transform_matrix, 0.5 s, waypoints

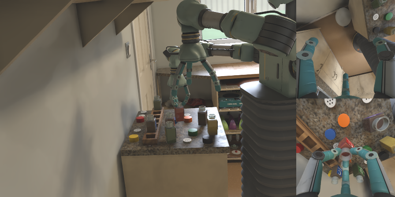R 481 -203 128, 0 0 -100, -28 96 0, 26, tips 0 -21 146, 18 11 147, -19 11 146. L 483 224 317, 0 0 -100, 0 -100 0, 142, tips 0 82 147, 71 -41 147, -71 -41 147. Base. Camera 661 1161 568, -2 -96 -28, -99 5 -10
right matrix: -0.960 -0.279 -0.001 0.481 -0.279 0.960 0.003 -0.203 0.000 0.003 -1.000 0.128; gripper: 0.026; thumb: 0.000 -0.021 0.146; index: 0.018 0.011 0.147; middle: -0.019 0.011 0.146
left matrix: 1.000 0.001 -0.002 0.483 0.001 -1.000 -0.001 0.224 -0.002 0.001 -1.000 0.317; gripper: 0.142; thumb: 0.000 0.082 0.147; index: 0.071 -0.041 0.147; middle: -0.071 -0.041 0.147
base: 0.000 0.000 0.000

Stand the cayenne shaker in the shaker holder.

right matrix: -0.995 -0.102 -0.002 0.606 -0.102 0.995 0.003 -0.196 0.002 0.003 -1.000 0.138; gripper: 0.012; thumb: 0.000 -0.009 0.141; index: 0.003 0.002 0.139; middle: -0.004 0.003 0.139
left matrix: 1.000 0.001 -0.001 0.483 0.001 -1.000 -0.001 0.223 -0.001 0.001 -1.000 0.317
